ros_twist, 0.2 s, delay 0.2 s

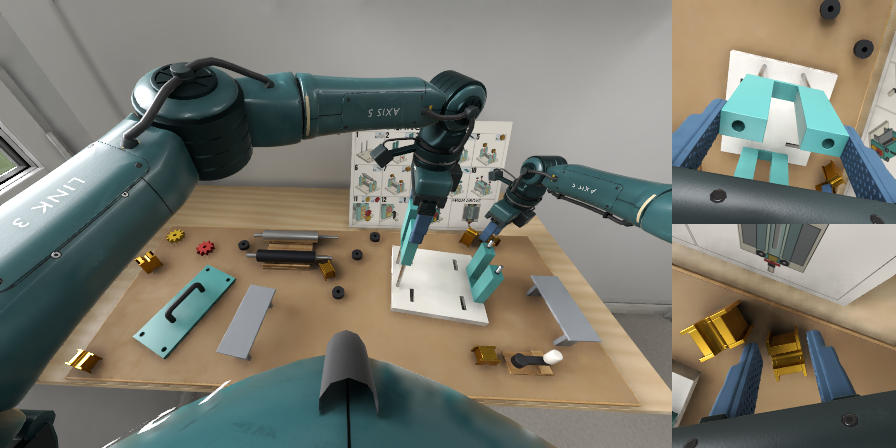R 586 -399 43, 8 6 -100, 54 -84 -1, 39. L 459 -136 213, 0 0 -100, 99 -14 0, 92. Base. Camera 110 3 539, 71 2 -71, 3 -100 0

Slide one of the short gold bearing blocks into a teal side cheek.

right_twist: {linear: {x: 0.001, y: 0.000, z: -0.007}, angular: {x: 0.00, y: 0.00, z: 0.00}}
right_gripper: {position: 0.039}
left_twist: {linear: {x: 0.000, y: 0.000, z: 0.000}, angular: {x: 0.00, y: 0.00, z: 0.00}}
left_gripper: {position: 0.082}
cmd_vel: {linear: {x: 0.000, y: 0.000}, angular: {z: 0.00}}
